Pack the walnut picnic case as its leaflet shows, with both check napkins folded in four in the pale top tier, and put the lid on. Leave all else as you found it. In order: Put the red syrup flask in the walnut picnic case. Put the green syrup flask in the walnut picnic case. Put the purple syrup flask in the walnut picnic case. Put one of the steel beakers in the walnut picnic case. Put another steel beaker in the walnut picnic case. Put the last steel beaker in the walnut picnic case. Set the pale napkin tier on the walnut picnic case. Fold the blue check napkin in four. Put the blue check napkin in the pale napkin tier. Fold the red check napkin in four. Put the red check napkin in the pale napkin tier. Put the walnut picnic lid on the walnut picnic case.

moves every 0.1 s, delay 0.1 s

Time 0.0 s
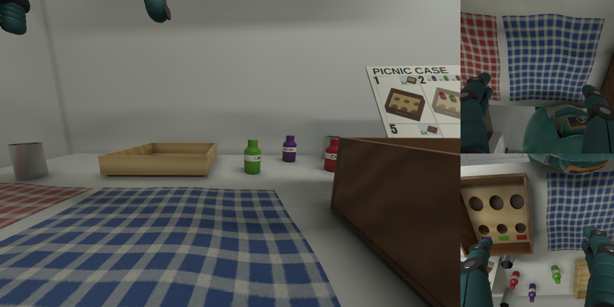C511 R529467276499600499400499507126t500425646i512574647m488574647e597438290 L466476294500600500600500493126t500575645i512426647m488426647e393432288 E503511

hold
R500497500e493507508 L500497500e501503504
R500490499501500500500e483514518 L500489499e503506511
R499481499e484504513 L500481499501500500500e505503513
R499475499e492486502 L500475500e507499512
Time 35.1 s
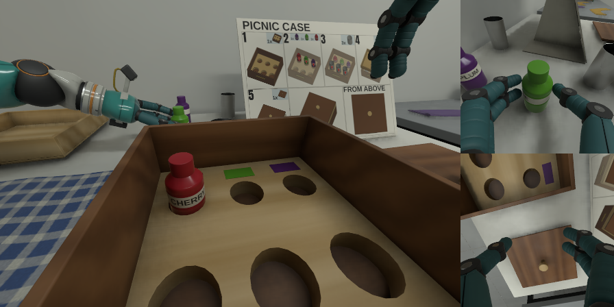C530 R550503298500600500501500600073t500454646i512545647m488545646e620447271 L469535350581542540544500410046t500532645i512469647m488468647e380499265 E500530

L482481491498501503500i500496500m500496500
L485479492497502508500
L491479496496503512500
L496483499494504515500
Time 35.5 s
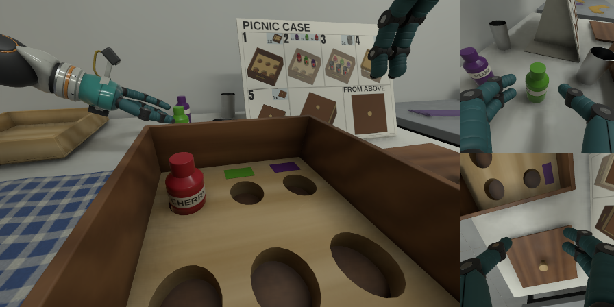C530 R550503298500600500501500600073t500454646i512545647m488545646e620447271 L463528347579547538543501410061t500539645i512462647m488461647e374490263 E500530

L498485500493504517500
L499485500494504518500
L500486501494504518500
L502488502494504518500
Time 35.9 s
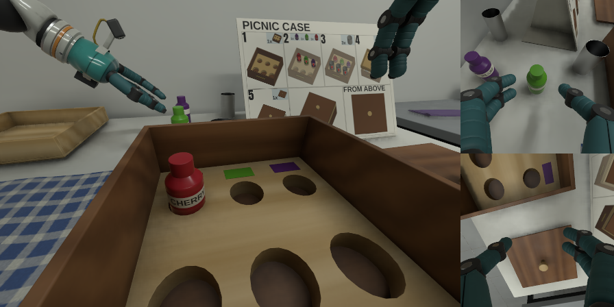C530 R550503298500600500501500600073t500454646i512545647m488545646e620447271 L461521346567568529537503407061t500540645i512462647m488461647e376477270 E500530

L504490502494504518500
L507492503493504518500
L508493504493504517500
L509494505494504517500
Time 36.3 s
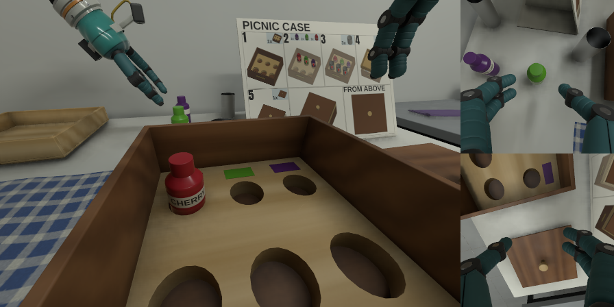C530 R550503298500600500501500600073t500454646i512545647m488545646e620447271 L462518347547586519531504405061t500540645i512462647m488461647e384470280 E500530

L511496506494504518500
L513498506494504518500
L514500507494504518500
L515501507494504517500
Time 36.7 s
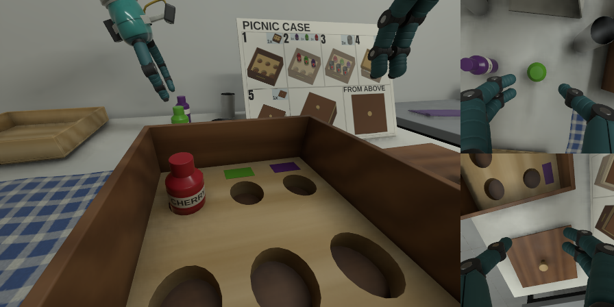C530 R550503298500600500501500600073t500454646i512545647m488545646e620447271 L466516349524597508524502403061t500540645i512462647m488461647e399465291 E500530

L514500506495504515500
L510500505496503512500
L506501503498501507500
L502501501
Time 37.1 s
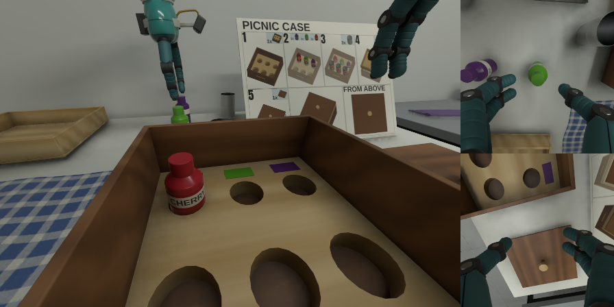C530 R550503298500600500501500600073t500454646i512545647m488545646e620447271 L471516351502600500518500402061t500540645i512462647m488461647e416461299 E500530

L500500500500500501500
hold
hold
R500500506
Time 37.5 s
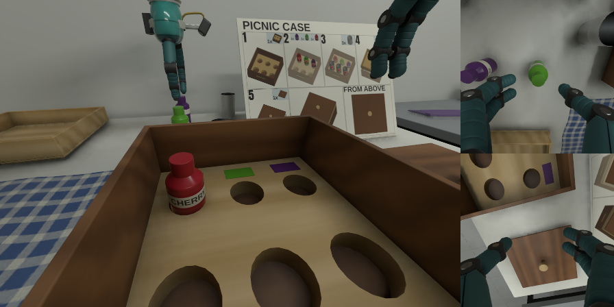C530 R550503298500600500501500600073t500454646i512545647m488545646e620447271 L471516352499600499518500402061t500540645i512462647m488461647e418461300 E500530

R500500516
R499501526
R499501532
R499500529
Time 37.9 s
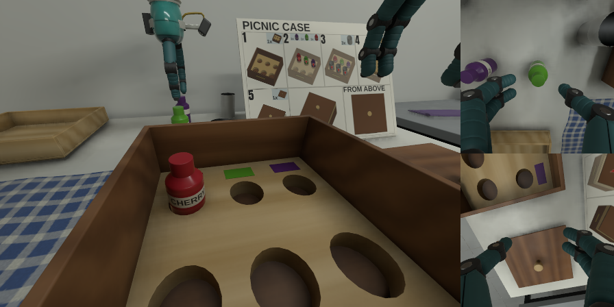C530 R550503305500600500501500600073t500454646i512545647m488545646e618448273 L471516352499600500518500402061t500540645i512462647m488461647e418461300 E500530

R500500521
R500500512
hold
hold
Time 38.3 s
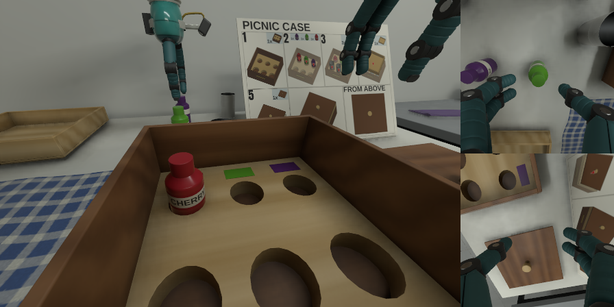C530 R550503314500600500501500600073t500454646i512545647m488545646e615449277 L471516352499600499518500402061t500540645i512462647m488461647e418461300 E500530

L499502500t500499500i500501500m500501500
L498513498t500495500i500505500m500505500
L497523497501500499500
L497526498t500495500i500505500m500505500
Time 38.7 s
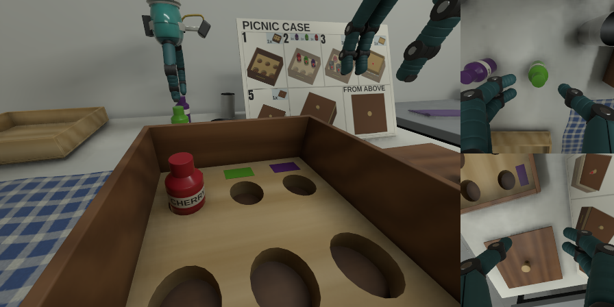C530 R550503314500600500501500600073t500454646i512545647m488545646e615449277 L471519351500600500518500402058t500538645i512463647m488463647e417462300 E500530

L498521499t500495500i500505500m500505500
L500513500t500495500i500505500m500505500
Lt500495500i500505500m500505500
Lt500495500i500505500m500506500
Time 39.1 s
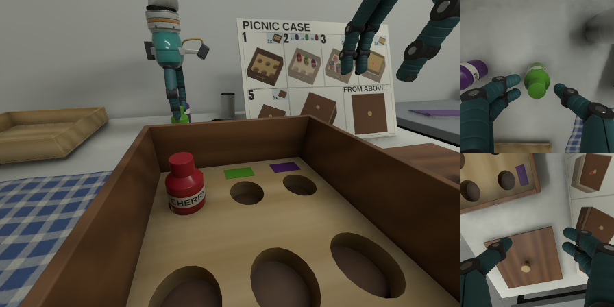C530 R550503314500600500501500600073t500454646i512545647m488545646e615449277 L470527351500600500518500402046t500532645i512469647m488469647e416467299 E500530

Lt500495500i500505500m500506500
Lt500495500i500505500m500506500
Lt500495500i500505500m500506500
Lt500495500i500505500m500506500
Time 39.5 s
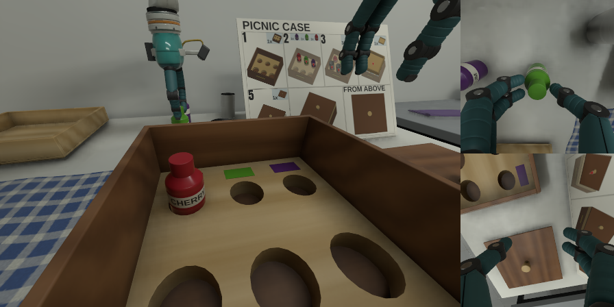C530 R550503314500600500501500600073t500454646i512545647m488545646e615449277 L470528351500600500518500402033t500526645i512475647m488475647e416467299 E500530

Lt500495500i500505500m500506500
Lt500495500i500505500m500506500
Lt500495500i500505500m500506500
Lt500498500i500505500m500506500
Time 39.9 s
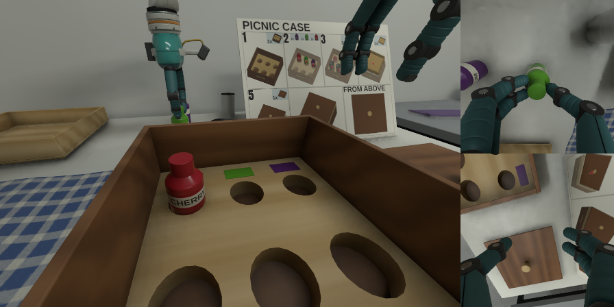C530 R550503314500600500501500600073t500454646i512545647m488545646e615449277 L470528351500600500518500402021t500520645i512481647m488482647e416467299 E500530

Lt500501500i500505500m500501499
Lt500498499i500501499m500503498
Lt500492498i500503499m500505498
Lt500489496i500505498m500507498
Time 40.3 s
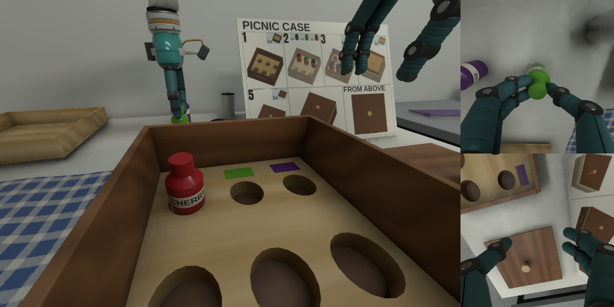C530 R550503314500600500501500600073t500454646i512545647m488545646e615449277 L470527351500600500518500402019t500520646i512484647m488485647e416467299 E500530

hold
L500498499t500491497
L501487498i500506498
L503473497
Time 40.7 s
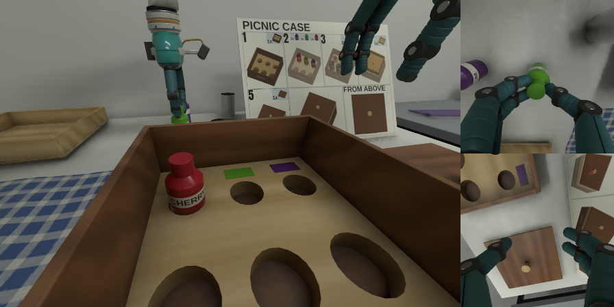C530 R550503314500600500501500600073t500454646i512545647m488545646e615449277 L470527350500600500518500402017t500518645i512484647m488484647e415467299 E500530

L508464488
L515462477
R500500500 L519463471t500491497i500507497m500509497
L521465468499500500500t500489496i500508497e501478498
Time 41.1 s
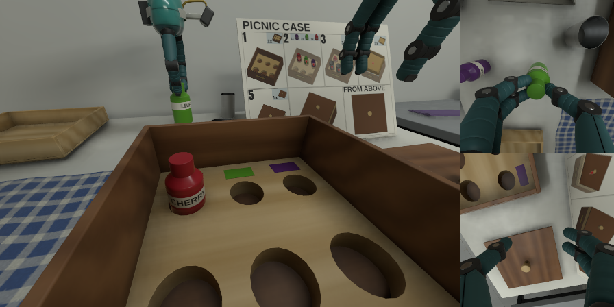C530 R550503314500600500501500600073t500454646i512545647m488545646e615449277 L475512344500600501518501402017t500518645i512484647m488484647e415460299 E500530

L522469465i500509497m500510497
L524473463
L526479461
L527484460
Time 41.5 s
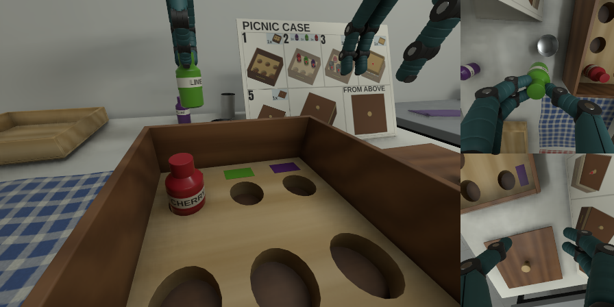C530 R550503314500600500501500600073t500454646i512545647m488545646e615449277 L484499328500600500518500402016t500518645i512484647m488485647e416452298 E500530

L527489458
L528493457
L528497456
L527501458
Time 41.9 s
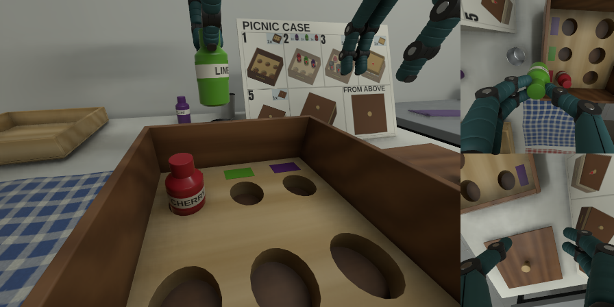C530 R550503314500600500501500600073t500454646i512545647m488545646e615449277 L496495309500600501518501402016t500518645i512484647m488485647e421448299 E500530

L525510461499500500500
L522521467e520504504
L513534480
L504540492
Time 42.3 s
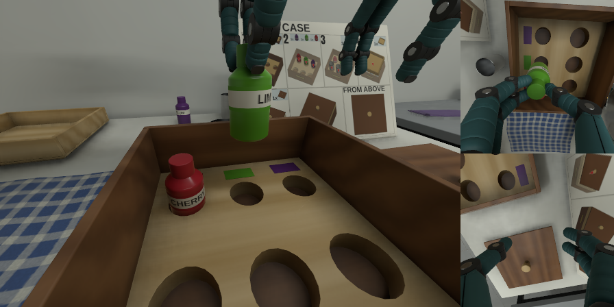C530 R550503314500600500501500600073t500454646i512545647m488545646e615449277 L506502294500600500518500402016t500518645i512484647m488485647e431449301 E500530

L500536498
L500523500
L500511500
L500504500
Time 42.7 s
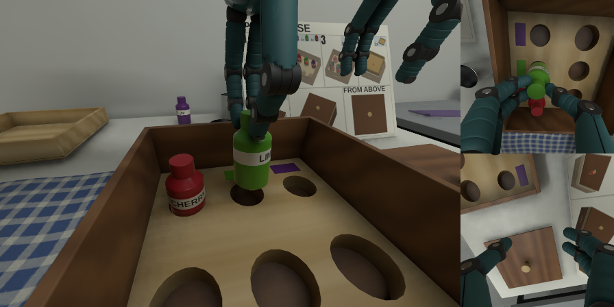C530 R550503314500600500501500600073t500454646i512545647m488545646e615449277 L506515293500600500518500402016t500518645i512484647m488485647e432457302 E500530

hold
hold
hold
L500501499501500500500
L499503498502500501500
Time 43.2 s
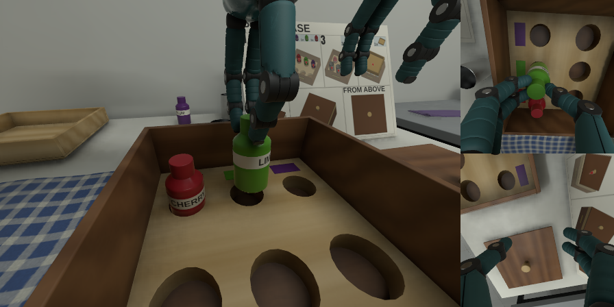C530 R550503314500600500501500600073t500454646i512545647m488545646e615449277 L506516293500600500518500402016t500518645i512484647m488485647e432457302 E500530

L499505497503500501500
L499505497503500501500
L499505498502500501500
L500505499
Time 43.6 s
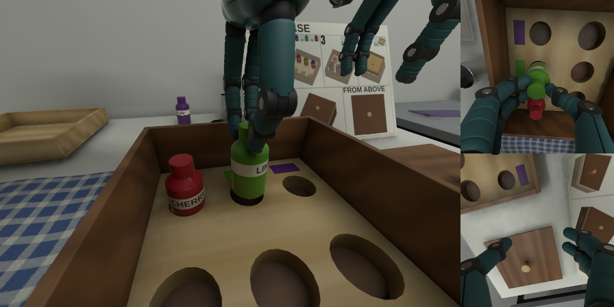C530 R550503314500600500501500600073t500454646i512545647m488545646e615449277 L505518292498600504518504402016t500518645i512484647m488485647e432458302 E500530

L500505500
L500506500
L500506500
L500505500501500500500
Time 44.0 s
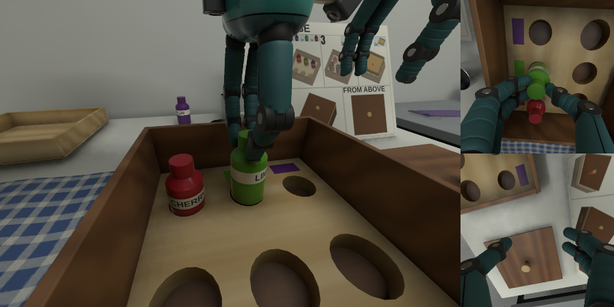C530 R550503314500600500501500600073t500454646i512545647m488545646e615449277 L505520292498600504518504402016t500518645i512484647m488485647e433459302 E500530

L500505500
L500506500
L500506500
L500505500
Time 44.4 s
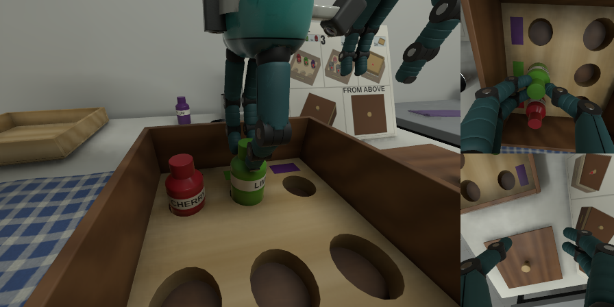C530 R550503314500600500501500600073t500454646i512545647m488545646e615449277 L505523292498600505518505402016t500518645i512484647m488485647e433460302 E500530

L500505500
L500505500
L500505500
L500506500
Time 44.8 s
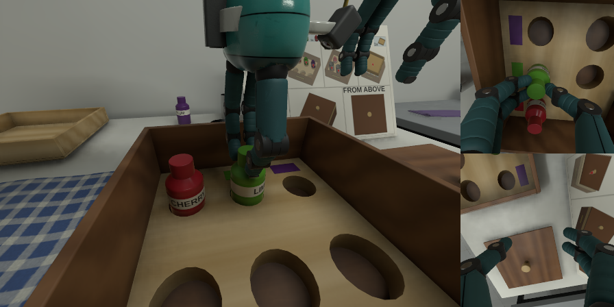C530 R550503314500600500501500600073t500454646i512545647m488545646e615449277 L505525292498600505518505402016t500518645i512484647m488485647e433462303 E500530

L500506500
L499499500
L499499500
hold
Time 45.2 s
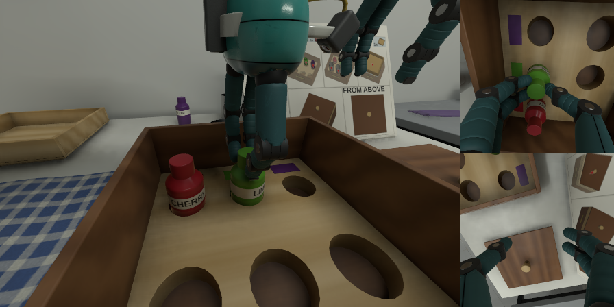C530 R550503314500600500501500600073t500454646i512545647m488545646e615449277 L505525292498600505518505402016t500518645i512484647m488485647e433462303 E500530

hold
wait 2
Lt500493498i500505498m500506498
L500499500t500499500i500501500m500501500
Lt500501500i500499500m500499500
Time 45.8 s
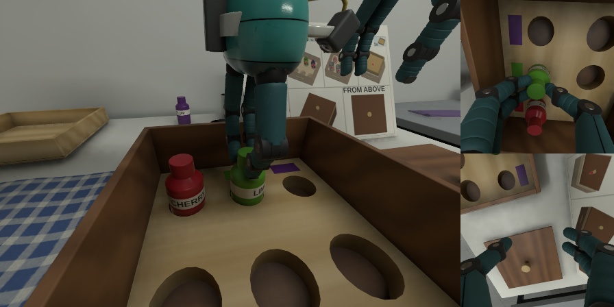C530 R550503314500600500501500600073t500454646i512545647m488545646e615449277 L505525292498600505518505402016t500518645i512484647m488485647e433462303 E500530

L500496500t500502500i500497500m500497500
L500485500t500503500i500496500m500496500
L498473501t500506500i500494500m500492500
L490465504500499500500t500514500i500487500m500485500
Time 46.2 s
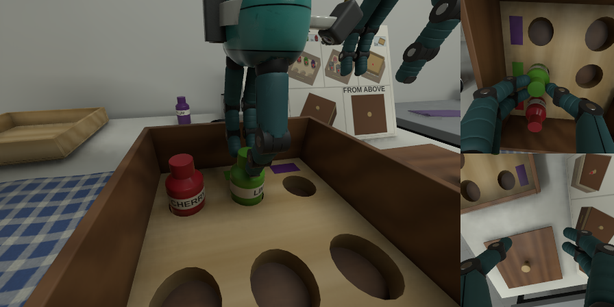C530 R550503314500600500501500600073t500454646i512545647m488545646e615449277 L505523292498600505518505402022t500521646i512481647m488482647e433460302 E500530

L480465509500497499500t500512499i500487499m500487499
L466478516500495498500
L455493521500494498500i500496500
L450501523500494498500
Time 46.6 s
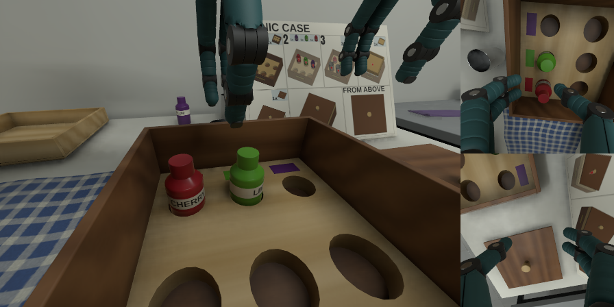C530 R550503314499600500501500600073t500454646i512545647m488545646e615449277 L497510296500600505522505403048t500534645i512468646m488468647e422454300 E500530

L450502523501494498500
L451501523501493498500
L451501523501493498500e457498473
L450502523500493498500e460497471
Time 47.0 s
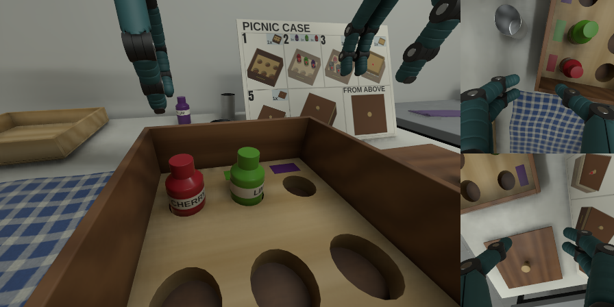C530 R550503314499600500501500600073t500454646i512545647m488545646e615449277 L476510306503600506532505405050t500535645i512467647m488467647e400455291 E500530

L450501523500494498500
L451502522501494498500
L451501523501493498500
L450501523501493498500
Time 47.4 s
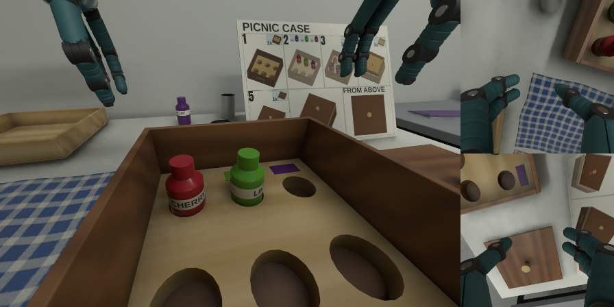C530 R550504314499600500501500600073t500454646i512545647m488545646e615449277 L455511316506600507541504409050t500535645i512467647m488467647e384455279 E500530

L451501523501494498500
L451501522501494498500
L450501522501493498500
L450501522501493498500e490496484
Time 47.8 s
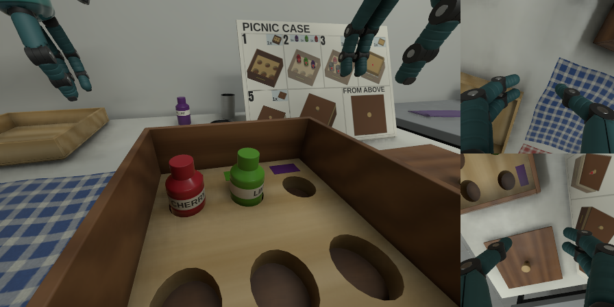C530 R550504314499600500501500600073t500454646i512545647m488545646e615449277 L433511327509599509550503413050t500535645i512467647m488467647e375455269 E500530

L451501523501493498500
L451501523501493498500
L451502523501494498500
L451502522501494498500
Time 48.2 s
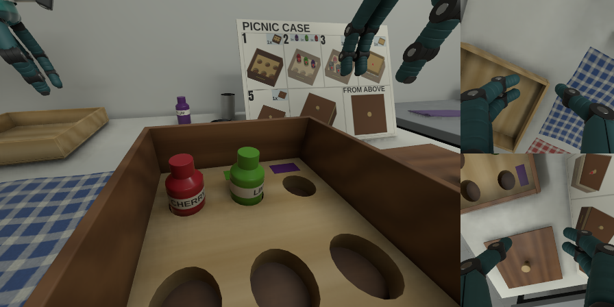C530 R550503314500600500501500600073t500454646i512545647m488545646e615449277 L412511337512599511559502419050t500535645i512467647m488467647e372454264 E500530

L451501522501493498500
L453501522501493499500
L456501520501494499500
L466501516501496499500
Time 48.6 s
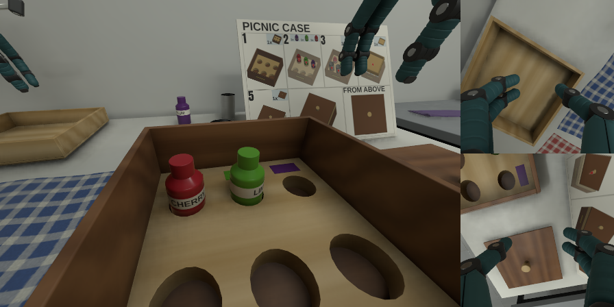C530 R550503314500600500501500600073t500454646i512545647m488545646e615449277 L391512347514598513566500425050t500535645i512467647m488467647e373456265 E500530

L476501510501497500500
L488500505
L496500502500499500500
hold
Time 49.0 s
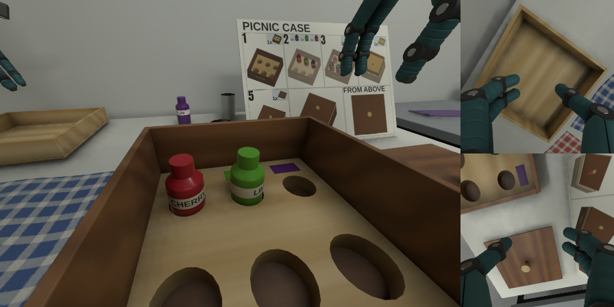C530 R550503314500600500501500600073t500454646i512545647m488545646e615449277 L380512352515598514570500428050t500535645i512467647m488467647e375458269 E500530

L501500500
hold
B501496494
B502489483
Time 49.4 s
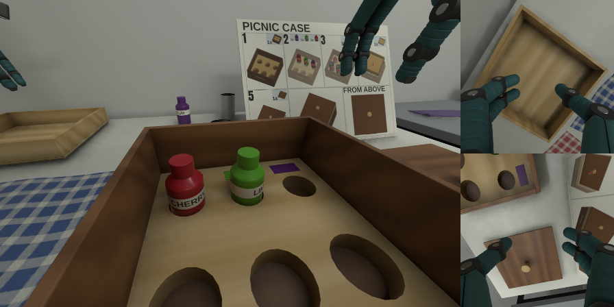C530 R550503314500600500501500600073t500454646i512545647m488545646e615449277 L380512352515598514570499429050t500535645i512467647m488467647e375458269 E500530

B503482471
B503476461
B504471454
B504468449
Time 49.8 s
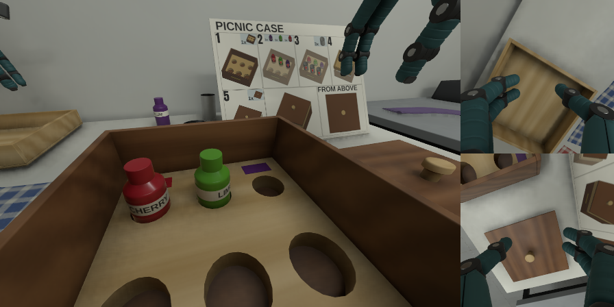C530 R550503314500600500501500600073t500454646i512545647m488545646e615449277 L380512352515598514570499429050t500535645i512467647m488467647e375458269 E500530

B504467448
B504468449
B504471454
B503476461
